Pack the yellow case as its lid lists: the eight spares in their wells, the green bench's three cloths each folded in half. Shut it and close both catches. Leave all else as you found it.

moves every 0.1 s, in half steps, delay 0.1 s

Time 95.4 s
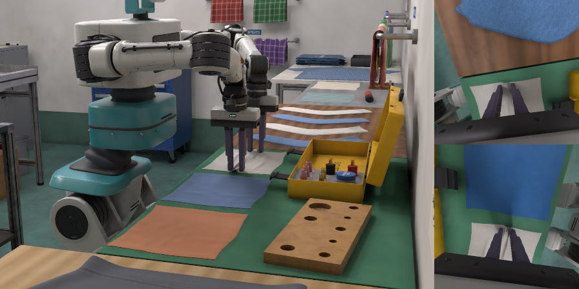C514 R511621651502600507405500530021e494533576 L528621702498600493595500470024e514537779

hold
R500502500500500500497 L498504501500500500497
hold
R500502500500500500497 L500504500500500500497
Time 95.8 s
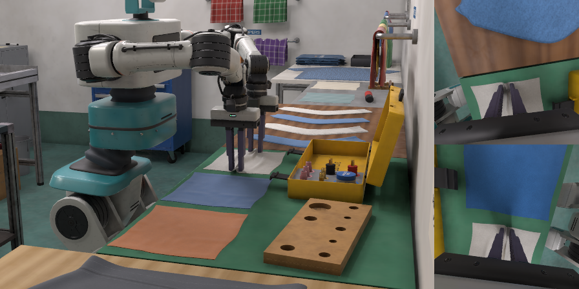C514 R511621651502600507405500531015e494533576 L528621702498600493595500470019e514537779

hold
R500502500500500500497 L500504500500500500497
hold
R502502499500500500497 L498504501498500501497
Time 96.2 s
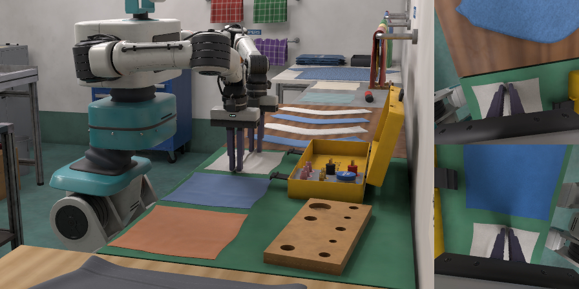C514 R511621651502600507405500531010e494533576 L528621702498600493595500470014e514537779

hold
R500504500500500500497 L500504500501500502497
hold
L500504500500500500497
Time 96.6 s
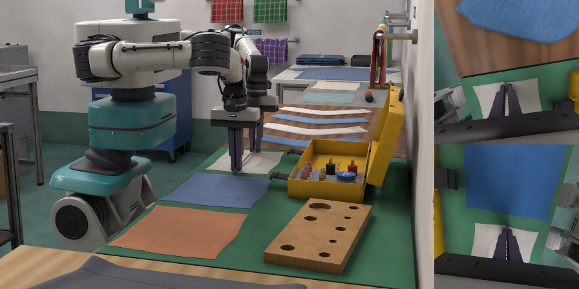C514 R511621651503600507405500531003e494533576 L528621702498600493595500470007e514537779

hold
hold
R500504500498500501508
hold
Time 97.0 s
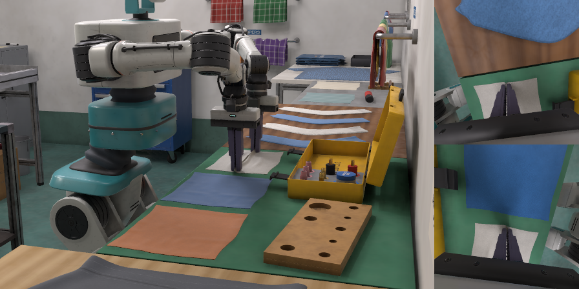C514 R511621651502600507405500531003e494533576 L528621702498600493595500470004e514537779

L500504500500500500508
hold
hold
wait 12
R500490500500500500492 L498492501498500501492
